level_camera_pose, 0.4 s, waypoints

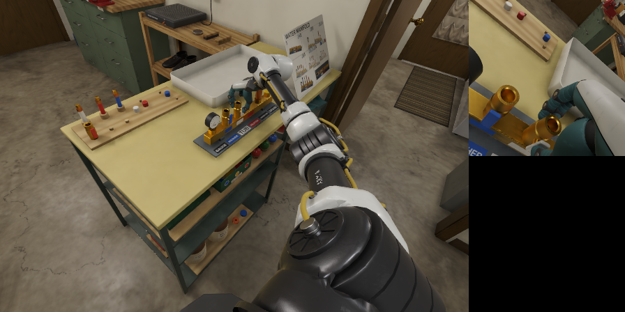R 49 500 722, -5 100 4, -76 -7 65, 32, tips 14 23 124, 24 70 125, 6 71 124, -10 43 56, -22 42 51. Base. Head -50 44. Camera 606, 4 73 68, 100 -6 0
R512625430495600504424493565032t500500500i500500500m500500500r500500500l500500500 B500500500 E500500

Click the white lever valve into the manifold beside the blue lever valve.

R512624430496600502424495565018t502525493i498488497m500487496l501499501 E501500
